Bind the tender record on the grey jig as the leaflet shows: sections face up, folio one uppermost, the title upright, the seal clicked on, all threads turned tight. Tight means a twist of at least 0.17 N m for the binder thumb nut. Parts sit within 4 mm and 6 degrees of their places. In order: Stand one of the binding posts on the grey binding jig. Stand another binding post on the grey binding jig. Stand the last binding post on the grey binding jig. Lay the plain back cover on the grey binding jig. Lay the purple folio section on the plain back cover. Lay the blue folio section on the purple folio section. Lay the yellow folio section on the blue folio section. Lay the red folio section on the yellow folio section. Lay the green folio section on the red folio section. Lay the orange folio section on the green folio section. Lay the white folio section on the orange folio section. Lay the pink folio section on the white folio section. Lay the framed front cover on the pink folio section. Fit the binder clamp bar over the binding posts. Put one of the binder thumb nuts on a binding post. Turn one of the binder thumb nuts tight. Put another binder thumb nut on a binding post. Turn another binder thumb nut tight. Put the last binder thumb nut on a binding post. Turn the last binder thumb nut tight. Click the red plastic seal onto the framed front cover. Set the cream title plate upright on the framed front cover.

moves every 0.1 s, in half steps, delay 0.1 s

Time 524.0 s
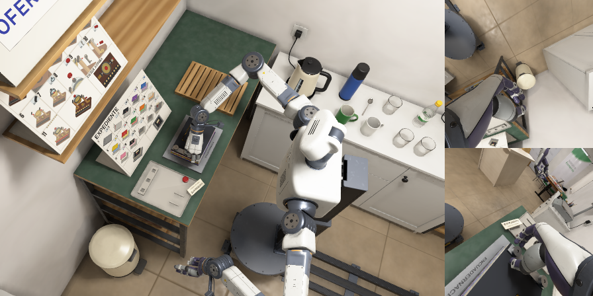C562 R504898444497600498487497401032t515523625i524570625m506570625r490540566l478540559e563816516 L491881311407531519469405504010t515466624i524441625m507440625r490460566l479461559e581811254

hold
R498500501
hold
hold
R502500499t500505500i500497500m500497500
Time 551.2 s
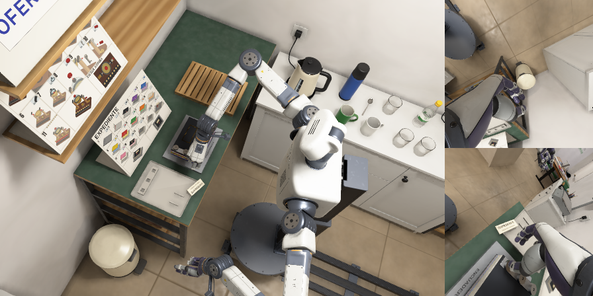C562 R505893433486598515484512402045t515517624i524576625m507577625r491540566l479539559e556806510 L491881311407531519469405504010t515466624i524441625m507440625r490460566l479461559e581811254

R494534426513422502500e436544425
R493534424513422502500e440544414
R492534431510430501500e449538414
R496536443510440501500e460532422
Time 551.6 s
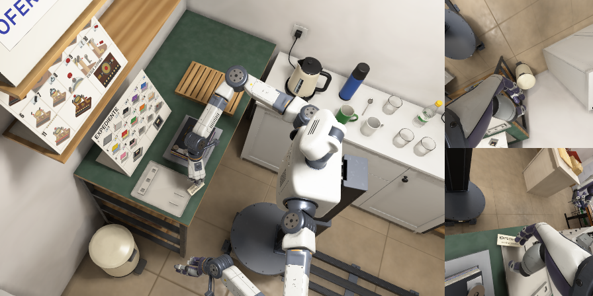C562 R503901415476596512547522414045t515517624i524576625m507577625r491540566l479539559e540817488 L491881311407531519469405504010t515466624i524441625m507440625r490460566l479461559e581811254

R496530459505456502500
R497524479503476501500
R499514494501490502500
R502508499
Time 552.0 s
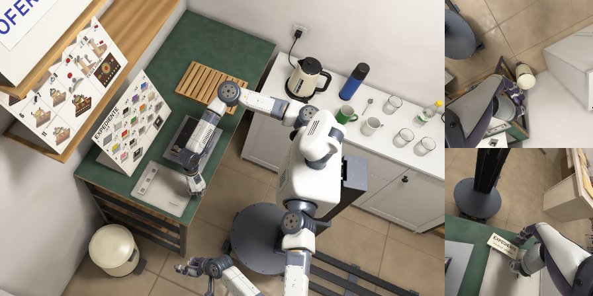C562 R503906407473596509568526431045t515517624i524576625m507577625r491540566l479539559e536821480 L491881311407531519469405504010t515466624i524441625m507440625r490460566l479461559e582811254

hold
R500500500
hold
hold
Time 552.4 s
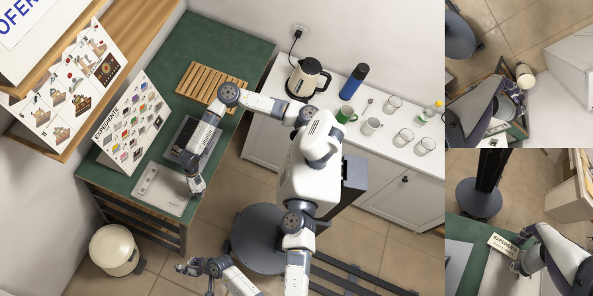C562 R503907407472596509568526432045t515517624i524576625m507577625r491540566l479539559e536822480 L491881311407531519469405504010t515466624i524441625m507440625r490460566l479461559e582811254

hold
hold
R500506500
R502514499
R502526499
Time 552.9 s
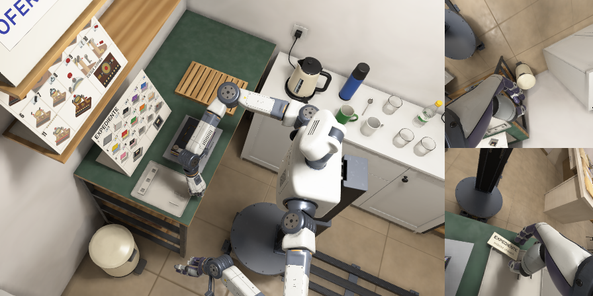C562 R503908407472596509568526432045t515517624i524576625m507577625r491540566l479539559e536822480 L491881311407531519469405504010t515466624i524441625m507440625r490460566l479461559e582811254

R500530500
R501526502
R500516500
R500510500
